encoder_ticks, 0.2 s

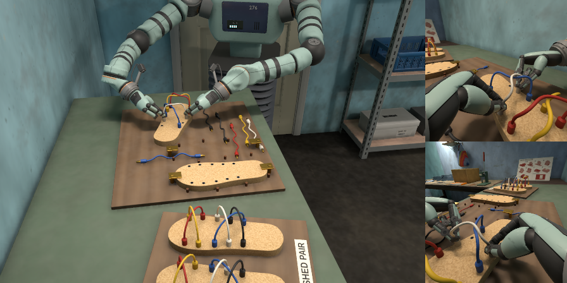R joints 64 46 -37 52 136 -71 8, 654 -200 55, -25 70 -67, 93 37 3, 0, tips 14 33 105, 15 41 105, 5 38 54. L joints 81 26 -71 71 59 -27 90, 622 -125 55, -6 -76 -65, -99 15 -8, 0, tips 14 -36 105, 15 -43 105, 5 -38 53. Torso joints 172. Base. Camera 1622 146 632, -82 -15 -56, -18 98 0
2778,2576,1631,2638,3597,1241,2140,0,14,33,105,15,41,105,5,38,54,2972,2341,1241,2857,2721,1745,3071,0,14,-36,105,15,-43,105,5,-38,53,172,0,0,2048

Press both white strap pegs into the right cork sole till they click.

2781,2571,1628,2629,3592,1238,2139,0,15,56,95,18,20,94,5,37,53,2977,2335,1233,2845,2734,1739,3063,0,15,-58,95,18,-22,94,5,-38,53,170,0,0,2048
